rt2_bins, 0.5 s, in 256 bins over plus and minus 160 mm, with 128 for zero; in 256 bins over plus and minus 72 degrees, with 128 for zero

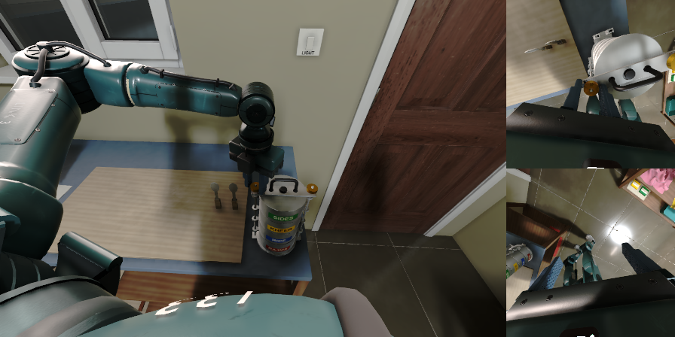R 281 -380 379, 0 1 -100, -48 -88 -1, 110. L 415 157 245, 0 0 -100, -21 -98 0, 31. Base. Head 23 43. Camera 106 33 612, 67 29 -68, 39 -92 0

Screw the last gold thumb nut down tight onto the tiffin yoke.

0 128 128 128 128 128 128 0 128 128 128 128 128 227 183 128 128 128 128 128
